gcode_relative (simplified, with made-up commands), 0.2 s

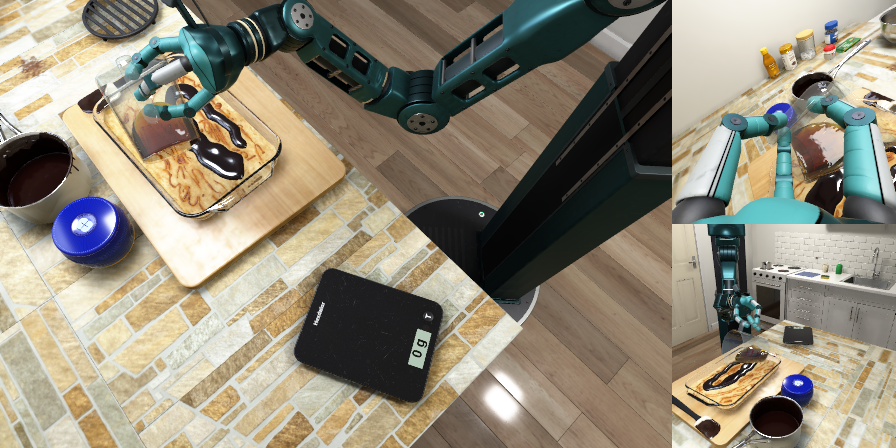R 691 95 261, 89 36 -30, 2 -67 -74, 28, tips 0 -4 146, 34 20 153, -20 12 154. Camera 380 499 751, 4 -41 -91, -100 -7 -1

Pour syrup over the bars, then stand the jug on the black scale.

G91 G1 X3.9 Y-6.9 Z0.5 A2.9 B1.9 C0.1 S13.2
